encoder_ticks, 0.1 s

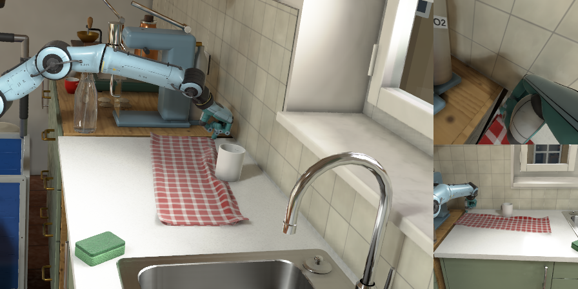R joints -78 42 1 56 32 49 -31, 329 910 16, -24 1 -97, -15 99 5, 0, tips 25 53 96, 20 58 148, 8 52 88, -12 48 78, -26 46 71. Camera 2249 284 711, -89 30 -34, 28 95 11
1164,2524,2058,2690,2415,2610,1692,0,25,53,96,20,58,148,8,52,88,-12,48,78,-26,46,71

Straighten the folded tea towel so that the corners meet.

1169,2532,2048,2672,2413,2631,1700,0,25,53,96,20,57,149,8,52,88,-12,48,78,-27,46,71
